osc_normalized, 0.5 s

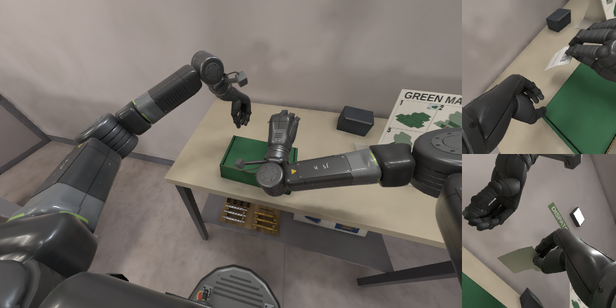R 560 -51 1063, 91 -25 -34, 39 17 91, 0, tips 16 42 123, 22 53 124, 5 52 125, -12 46 121, -27 50 109. L 570 87 1029, -20 -13 -97, -86 50 11, 15, tips 15 -32 124, 21 -62 125, 4 -62 125, -12 -62 121, -28 -64 109. Base. Head 13 45. Camera 97 11 1383, 66 16 -73, 23 -97 -2

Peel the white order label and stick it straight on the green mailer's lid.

[-0.006, 0.027, 0.006, -0.005, -0.004, 0.000, 1.00, 0.000, 0.000, 0.000, 0.000, 0.000, 0.000, 0.000, 0.000, 0.000, 0.000, 0.000, 0.000, 0.000, 0.000, 0.000, -0.008, 0.024, 0.002, -0.003, -0.003, 0.000, 0.70, 0.000, 0.000, 0.000, 0.000, 0.000, 0.000, 0.000, 0.000, 0.000, 0.000, 0.000, 0.000, 0.000, 0.000, 0.000, -0.373, 0.700, -0.246, 0.000, 0.000]
